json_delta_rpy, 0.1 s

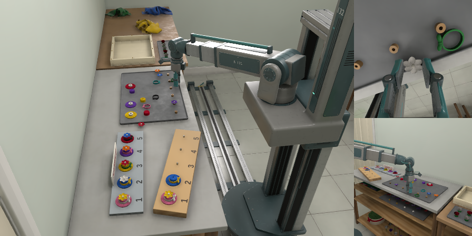R 408 -505 36, 0 0 -100, -38 -92 0, 32. Base. Camera 602 1054 944, -10 -80 -59, -99 13 0

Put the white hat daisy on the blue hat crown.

{"arm": {"position": {"x": 1.3, "y": 9.0, "z": 15.4}, "rotation": {"roll": 0.0, "pitch": 0.0, "yaw": 0.5}, "grip": 0.00}}
